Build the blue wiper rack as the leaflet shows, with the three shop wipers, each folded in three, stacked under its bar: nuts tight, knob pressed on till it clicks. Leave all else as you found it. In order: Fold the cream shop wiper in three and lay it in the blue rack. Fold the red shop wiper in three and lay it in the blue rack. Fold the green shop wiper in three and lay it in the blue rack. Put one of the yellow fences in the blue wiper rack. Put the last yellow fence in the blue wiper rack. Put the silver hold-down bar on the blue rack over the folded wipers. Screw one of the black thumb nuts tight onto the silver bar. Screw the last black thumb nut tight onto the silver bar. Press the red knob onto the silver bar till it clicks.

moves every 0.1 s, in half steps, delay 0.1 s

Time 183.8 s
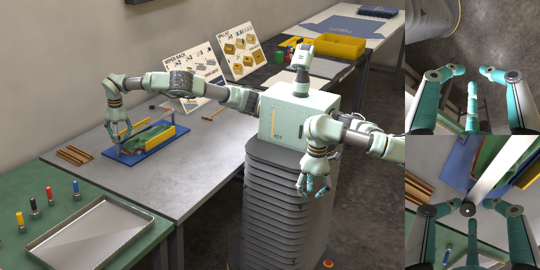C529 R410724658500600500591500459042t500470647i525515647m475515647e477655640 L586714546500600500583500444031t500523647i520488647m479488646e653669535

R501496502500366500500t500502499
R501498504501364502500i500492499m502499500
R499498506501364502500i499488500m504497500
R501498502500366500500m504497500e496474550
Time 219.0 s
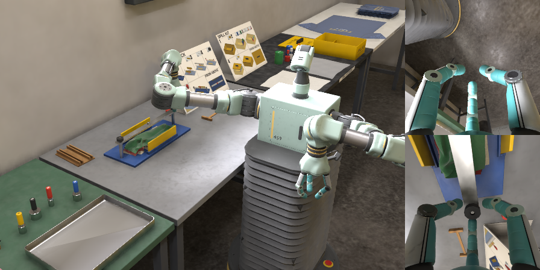C529 R462724735500600500459500591040t500472646i525514647m476514646e459680667 L586714546500600500583500444031t500523647i520488647m479488646e653670535

R503496500500368500500
R503496500500370500500
R503496500500368500500
R502498499500366500500
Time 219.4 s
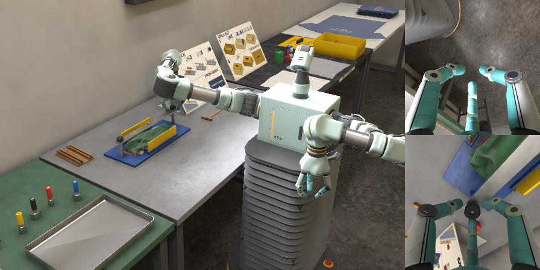C529 R462724735500600500405500531040t500472646i525514647m476514646e462668666 L586714546500600500583500444031t500523647i520488647m479488646e653670535

R500498500501366502500
R501496502501366502500e535424504
R503496500500366500500
R503496500502366499500
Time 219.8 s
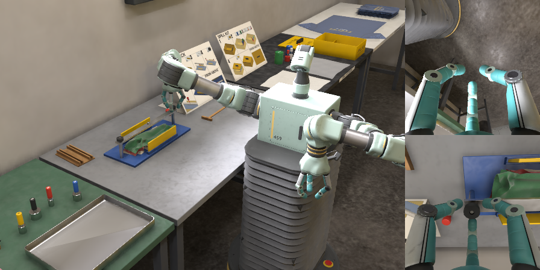C529 R462724735500600500415499448040t500472646i525514647m476514646e467654667 L586714546500600500583500444031t500523647i520488647m479488646e653670535

R503498500502366499500e546424523
R503496500501364502500
R503496500500364500500
R503496500500366500500
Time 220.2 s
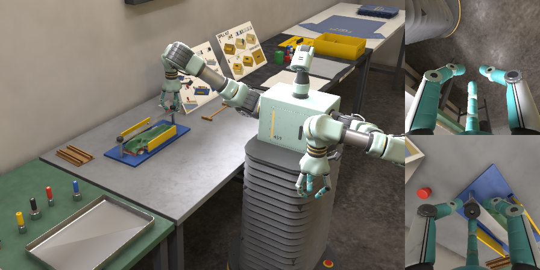C529 R462724734500600500484500401040t500472646i525514647m476514646e476639672 L586714546500600500583500444031t500523647i520488647m479488646e653670535

R501498502500366500500
R501498502500366500500e558442556
R501498502501366502500e552454551
R501496502501366502500t500504500i495497499m504498500e536470533
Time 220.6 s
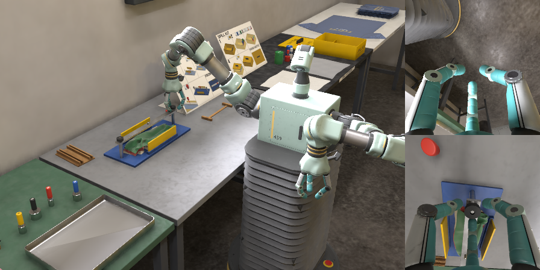C529 R462724734500600500564500423040t500472646i525514647m475514646e486628681 L586714546500600500583500444031t500523647i520488647m479488646e653670535

R503496500500366500500e530478530
R502498499500386500500t500504500i495497500
R502498499500430500500t500504500i496498500m504498500
Rt500501500i499499500m501499500
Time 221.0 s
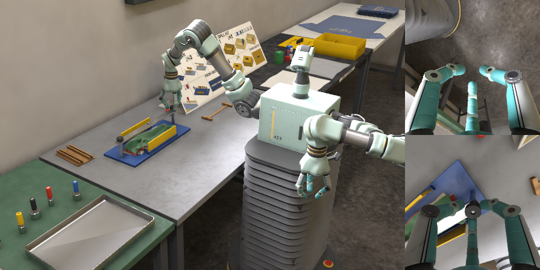C529 R462724734500600500600500491032t500476646i520512646m479512646e493622688 L586714545500600500583500444031t500523647i520488647m479488646e653670535

Rt500507497i490494495m510494496
R501498502500524500500t500514493i481489489m518489490
R501498502500570500500t500519490i475485484m523487485
R501496502500614500500t500514493i479488487m519489488
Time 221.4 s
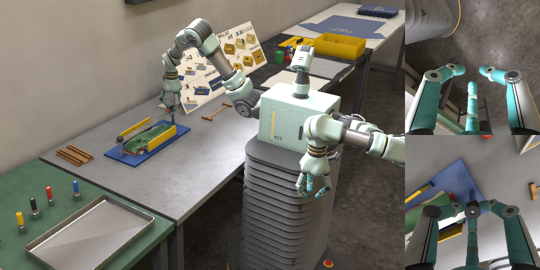C529 R462724735500600500599500488023t500480645i518510645m484510645e494622690 L586714546500600500583500444031t500523647i520488647m479488646e653670535

R500496500500636500500t500510496i484491492m513491493
R501496502501640502500i484491491m513491493
R501496502501640502500t500513494i480489489m516489491
R501496502500640500500t500515492i478488486m518487488e444568447
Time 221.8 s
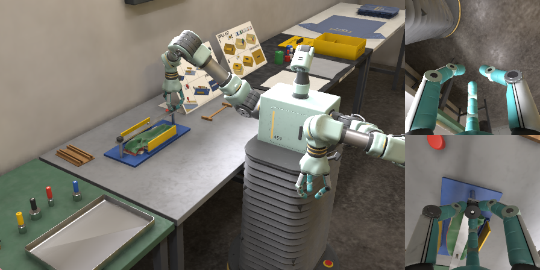C529 R462724734500600500558500418023t500480645i518510645m485510645e484630678 L586714545500600500583500444031t500523647i520488647m479488646e653670535

R501496502498640501500t500517492i476487485m520486487
R503496500498640501500i477488486m519487488
R503496500500640500500t500516492m518487488
R503496500500640500500
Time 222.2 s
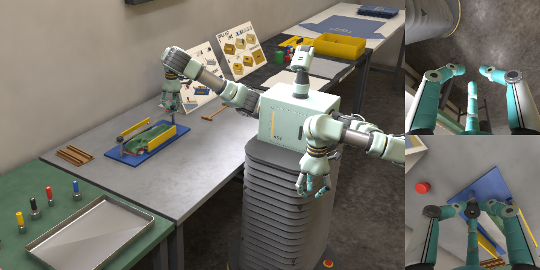C529 R462724734500600500473500404022t500480645i517510645m485510644e473643669 L586714546500600500583500444031t500523647i520488647m479488646e653670535

R503496500500642500500i479489487m517488488
R503496500498642501500e465578486
R503496500498640501500
R503496500498640501500t500515493i480489488m517488489
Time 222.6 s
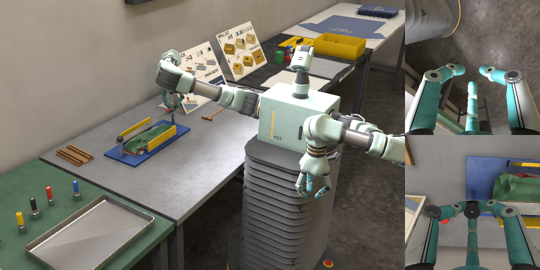C529 R462724735500600500408500461022t500480645i517510645m484509644e465659665 L586714546500600500583500444031t500523647i520488647m479488646e653670535

R503496500500640500500
R503496500500640500500
R502496499500640500500
R502496499500642503500
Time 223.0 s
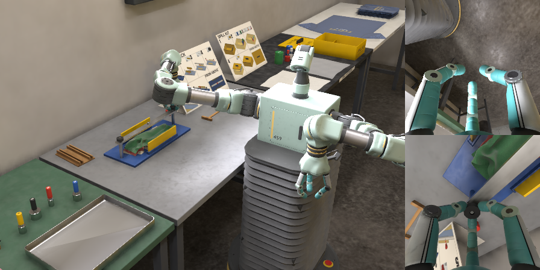C529 R462724735501600500412500547022t500480645i516510645m484509645e460674666 L586714546500600500583500444031t500523647i520488647m479488646e653670535

R502496499500642503500
R502496499500640503500
R502496499498640501500
R502496499498640501500
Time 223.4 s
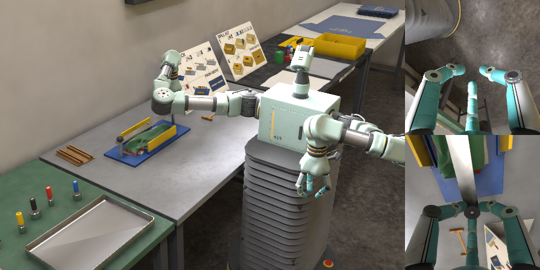C529 R462724735500600500482500598022t500480645i516511645m483509645e457687669 L586714546500600500583500444031t500523647i520488647m479488646e653670535

R502496499498640501500i481487488m519488488
R502496499500640500500
R502496499500642500500
R502496499500618500500t500508496i489492494m511493494
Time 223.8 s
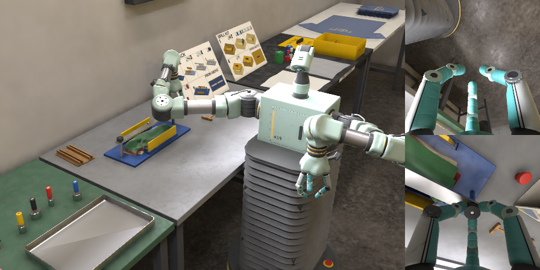C529 R462725735500600500565500576022t500481645i516511645m484510645e456696673 L586714546500600500583500444031t500523647i520488647m479488646e653670535

R500496500498570501500t500501500i499499500m501499500
R500496500498528501500t500499500i501501500m499500500
Rt500497500i501501500m498501500
Rt500496500i502502499m497501499
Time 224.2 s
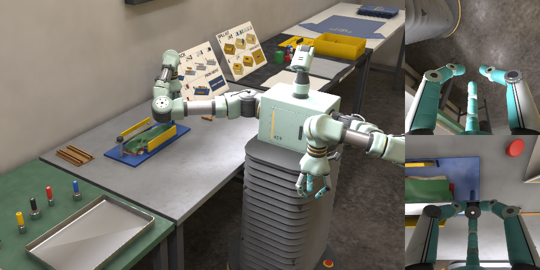C529 R462724735500600500591500542026t500480645i518512646m482512646e456699674 L586714545500600500583500444031t500523647i520488647m479488646e653670535

R503498500500498500500t500496500
Rt500498500m497500499
Rm499500500
Rt500498501i503501501m498501501
Rt500497501i504501501m497501502
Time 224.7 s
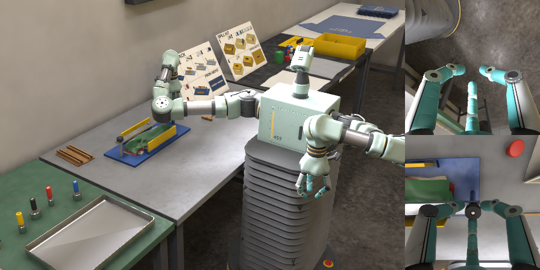C529 R462724735500600500591500542034t500475645i521514645m478513645e456699674 L586714546500600500583500444031t500523647i520488647m479488646e653670535

R504496499t500497501
Rt500498501m498501501
Rt500498501
Rm499501500
hold
Ri501500501
R503498500500494500500
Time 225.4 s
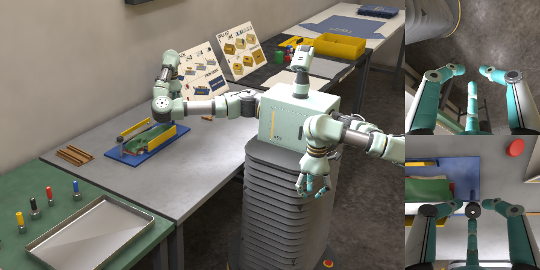C529 R462724734500600500591500542040t500472647i524514646m476514646e456698674 L586714546500600500583500444031t500523647i520488647m479488646e653670535

R503498500500456500500
R503498500500408500500e503472480
R501496502500374500500
R501496502501364502500
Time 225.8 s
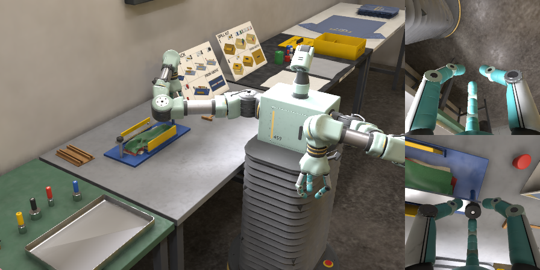C529 R462724734500600500577500564040t500472647i525515647m476514646e456697673 L586714546500600500583500444031t500523647i520488647m479488646e653670535

R501496502501362502500e507446475
R503498500500362500500
R503498500500360500500
R503496500500360500500
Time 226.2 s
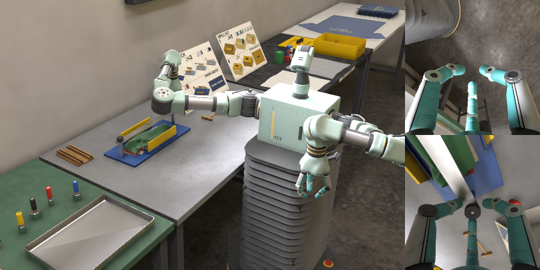C529 R462724735500600500501500600041t500472647i525514647m476514646e457687669 L586714546500600500583500444031t500523647i520488647m479488646e653670535

R501496502500362500500
R501496502500362500500
R503498500500364500500e523426484
R502496499501366502500e522434486
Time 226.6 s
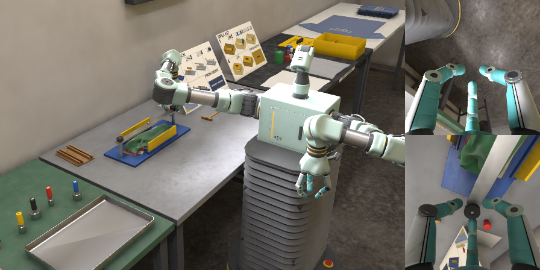C529 R462724735500600500416500555041t500472647i524516647m476514646e460674666 L586714546500600500583500444031t500523647i520488647m479488646e653670535

R503498498500364500500
R503496498502362499500i502495500
R503498500502362499500i501498500
R503498500500362500500
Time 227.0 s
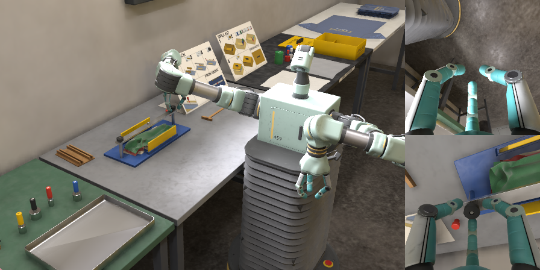C529 R462724734500600500404500472040t500472647i524514647m476514646e464661666 L586714545500600500583500444031t500523647i520488647m479488646e653670535

R504498502500362500500e541418512
R503496500500360500500
R503496500501360502500
R503496500501360502500i500501500
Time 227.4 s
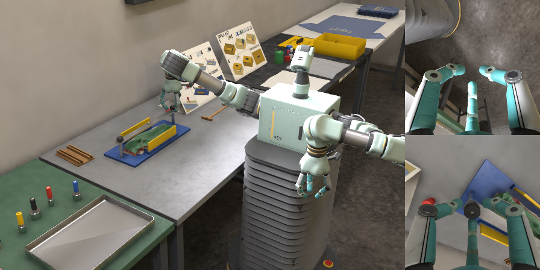C529 R462724734500600500461500408040t500472647i525514647m476514646e472647669 L586714546500600500583500444031t500523647i520488647m479488646e653670535

R503498500500362500500e553426538
R501498502500362500500
R501496502500362500500
R501496502501362502500t500503500i497498500m502499500
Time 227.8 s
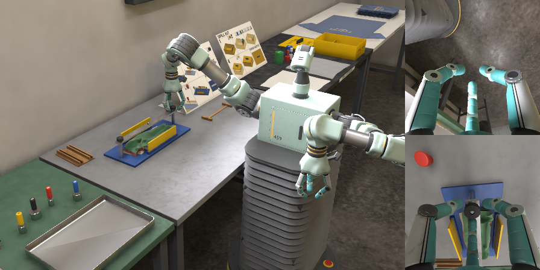C529 R462724734500600500536499407040t500472647i525514647m476514646e481633676 L586714546500600500583500444031t500523647i520488647m479488646e653670535

R500496500501360502500t500505500i495497500m504498500
R502498499500364500500t500505500
R503498500500400500500t500505500i495497500m504498500
R501498502500448500500m504498500
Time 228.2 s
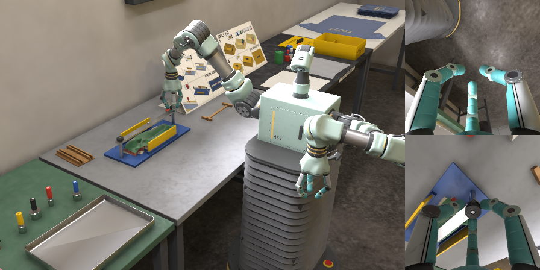C529 R462724734500600500598500478032t500476647i521512647m479512646e492623688 L586714546500600500583500444031t500523647i520488647m479488646e653670535

Rt500505498i494496497m505497498
R502498499500502500500t500510496i488493494m511494495
R503498500500542500500t500506497i492495496m506496497
R503496500500590500500t500505498
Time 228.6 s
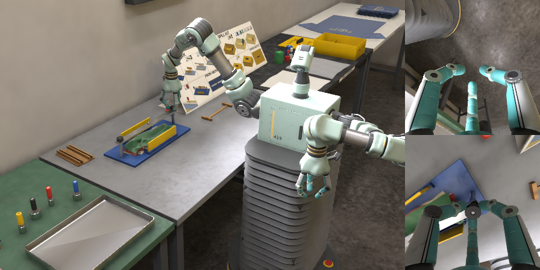C529 R462725735500600500599500490024t500480646i518510646m483510645e494622691 L586714546500600500583500444031t500523647i520488647m479488646e653670535

R503496500500626500500t500506498i490496496m506496498
R503496500500638500500m506495497
R503496500501640502500t500508497i488495495m507495496
R503496500500640500500m508494496
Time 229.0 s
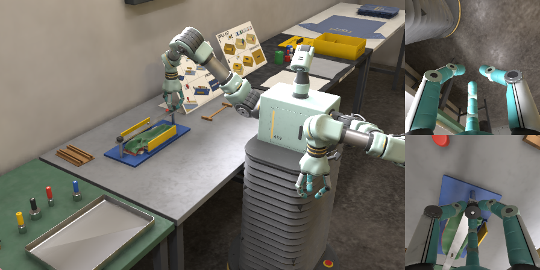C529 R462725735500600500565500424024t500480646i518509646m483510645e486628681 L586714546500600500583500444031t500523647i520488647m479488646e653670535

R502496499500642500500
R502496499500642500500i489496495m507495496
R502496499500640500500t500507497i489497496m507495497e452578461
R502496499498640501500m506496497
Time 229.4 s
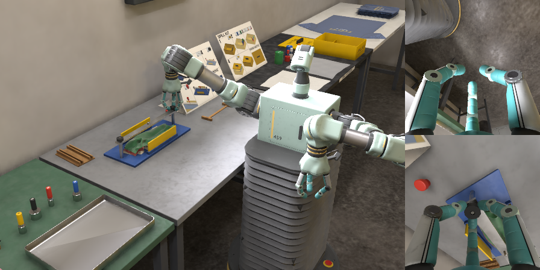C529 R462725735500600500480501402024t500480646i518509646m483510645e474642670 L586714546500600500583500444031t500523647i520488647m479488646e653670535

R503496500498640501500i490498496
R503496500500640500500t500507497m506496497
R501498502500640500500i491498496e465582486
R500498500500640500500
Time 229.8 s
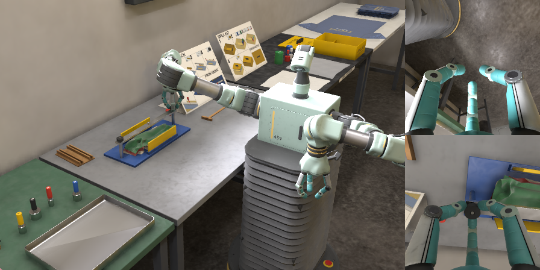C529 R462725735500600500411500454024t500480646i517509646m482510645e466657666 L586714546500600500583500444031t500523647i520488647m479488646e653670535

R501498502500640503500
R501496502498640501500
R501498502500642500500t500508497m508496497
R503498500500642500500i490497496
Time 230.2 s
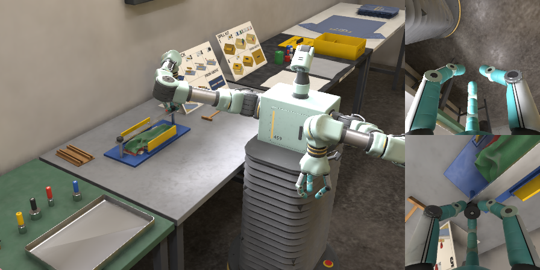C529 R462725734500600500408500540024t500480646i517509646m482510645e461672665 L586714546500600500583500444031t500523647i520488647m479488646e653670535

R503498500500642500500
R503498500498640501500t500507497i491498496m508495496e489558515
R501498502498640501500
R503498500500640500500t500504498i493499498m506496497
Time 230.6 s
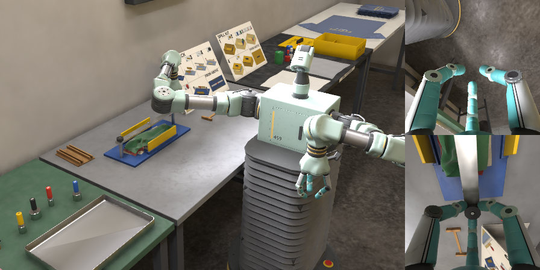C529 R462725734500600500474500596024t500480646i517510646m482510646e458685668 L586714546500600500583500444031t500523647i520488647m479488646e653670535

R501498502500642500500t500505498i491497497m507495497
R503498500500642500500i491497496
R503498500501640502500t500504499i492498497m505495498
R504498502501636502500t500503499i493498498m504496498
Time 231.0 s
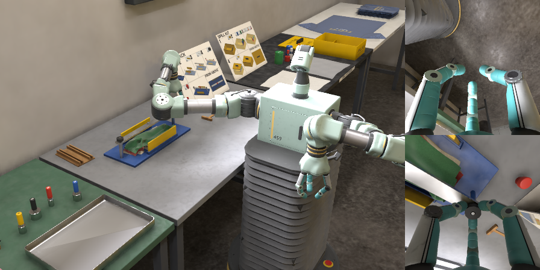C529 R462725734500600500559500581024t500481646i518510646m482511646e457695672 L586714546500600500583500444031t500523647i520488647m479488646e653670535

R504498502500600500500t500501500i496500499m502498499
Rt500499500i498503500m500499500
R506496501500516500500t500497500i500504500m499500500
Rt500496500i501506500m497500500
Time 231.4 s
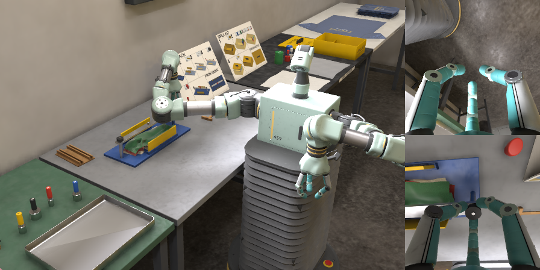C529 R462725735500600500593500538025t500481646i520506646m482513646e456699674 L586714546500600500583500444031t500523647i520488647m479488646e653670535

Rt500496500i503505500m496501500
R502498499t500494500i504506500m495502500
hold
hold
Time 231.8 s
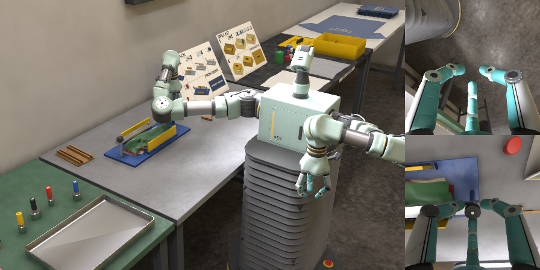C529 R462725735500600501593500537035t500475646i523513647m478514646e456699674 L586714546500600500583500444031t500523647i520488647m479488646e653670535

Rm498500500
R503498500498482501500t500499501i501500500
R503498500497436500500
R503498500499394498500t500499501e502462476
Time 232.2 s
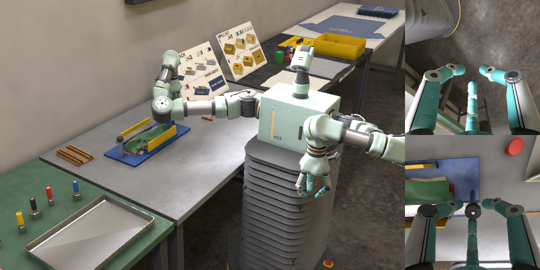C529 R462725735500600500590500543040t500473646i524514647m476514646e456699674 L586714546500600500583500444031t500523647i520488647m479488646e653670535

R503498500500368500500
R503498500501362502500t500498500
R503498500501362502500
R503498500502362499500
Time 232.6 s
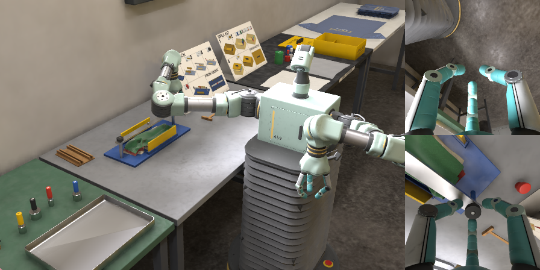C529 R462725734500600499530501595040t500472646i525514647m475514646e457691671 L586714546500600500583500444031t500523647i520488647m479488646e653670535

R501498502502362499500
R501498502500362500500t500499501
R503498500500364500500t500500501e518428480
R503496500500364500500t500501500
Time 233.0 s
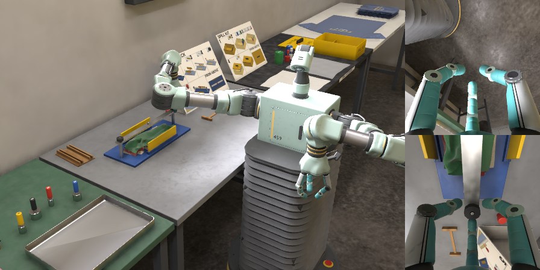C529 R462725734500600500446500584041t500471647i525514647m475514646e458681667 L586714546500600500583500444031t500523647i520488647m479488646e653670535

R503496500501366502500
R503496500501366502500e520440490
R504496499500366500500i501496500
R506496498502364499500i503493500
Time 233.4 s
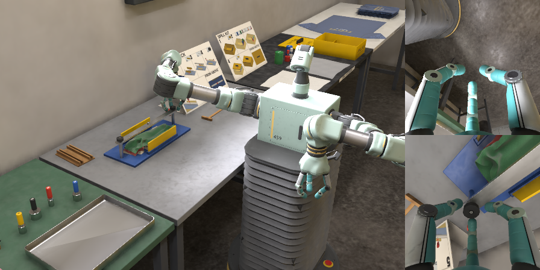C529 R461725735499600500401499515042t500472647i519523646m475514646e462667666 L585714546500600500583499444031t500523647i520488647m479488646e653670535

R509496496502362499500i507489501
R511496495500362497500i510487502e539420506
R504498499500362500500i507494501
R500498503500362500500i506495500
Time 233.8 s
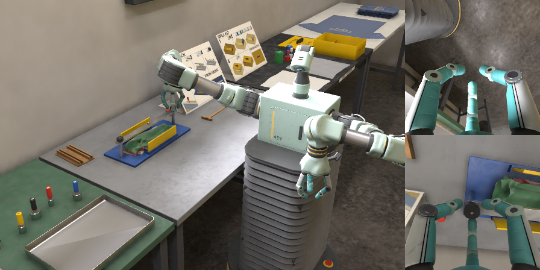C529 R462724734500600500425500434040t500472647i524514646m475514646e468654666 L586714545500600500583500444031t500523647i520488647m479488646e654670535

R501498502500362500500i501500500
R500498500502362499500i499503500
R503496500502362499500i497504500e553428538
R504496499500362500500
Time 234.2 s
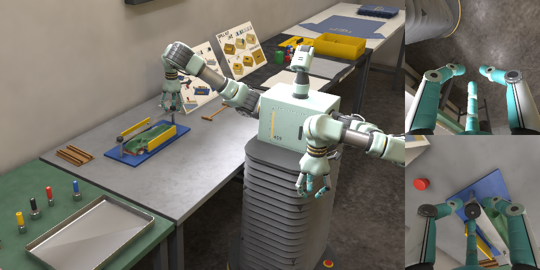C529 R462725735500600500503500400042t500472647i526513647m473511646e476640672 L586714546500600500583500444031t500523647i520488647m479488646e653670535

R506496498500362500500m503503500
R508496497500362500500t500505500i496498500m509507501
R508496494500362500500m511511502
R505496496500376500500t500505500i496498500m507504501e534472537
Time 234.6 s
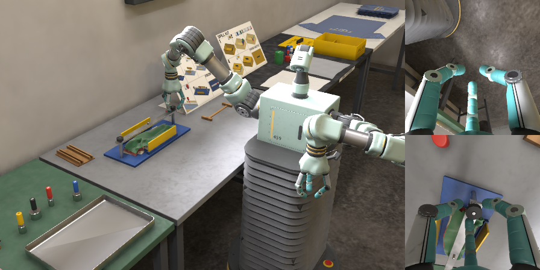C529 R462725735500600500579500438037t500474647i523514647m476510646e487627682 L586714546500600500583500444031t500523647i520488647m479488646e653670535

R503500500500418500500t500504500i496497500m505499500e507494510
Rt500501500i499499500m502499500
R501500502t500507497i491495496m509495496e488510484
R501500502500514500500t500513494i484491491m517491491e476520470
